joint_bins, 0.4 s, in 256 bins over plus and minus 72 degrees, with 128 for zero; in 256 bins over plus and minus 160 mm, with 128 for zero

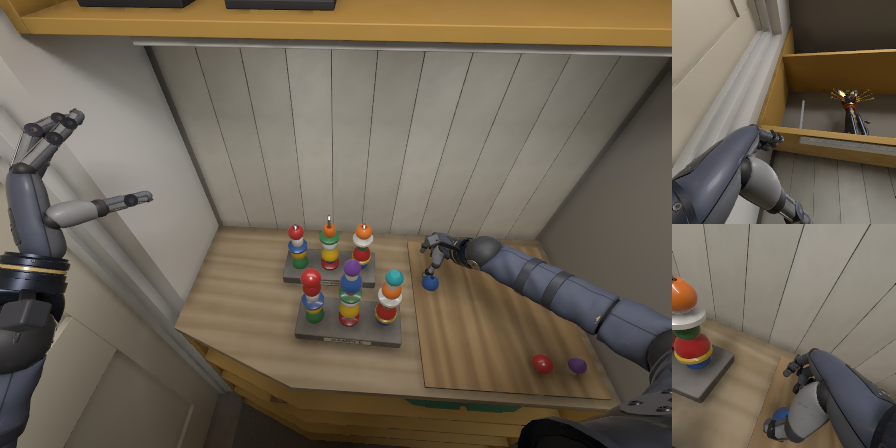R joints 14 55 -37 89 35 -36 59, 541 -377 109, 11 29 -95, 93 -36 0, 44, tips 15 6 124, 15 87 125, 6 44 73, -10 40 64, -21 39 57. L joints 4 34 -4 132 -11 -10 89, 517 182 554, 72 -69 -3, -41 -39 -82, 96, tips 15 12 123, 21 -106 124, 4 -106 125, -13 -107 122, -28 -104 102. Torso joints 896. Camera 127 -20 787, 66 -17 -73, -25 -97 0

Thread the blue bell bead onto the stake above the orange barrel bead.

127 129 121 114 135 144 119 118 128 128 128 128 128 128 128 128 128 128 128 130 128 128 129 128 128 128 128 128 128 128 255 128 128 128 128 128 128 128 128 128 128 128 128 128 128 128 129
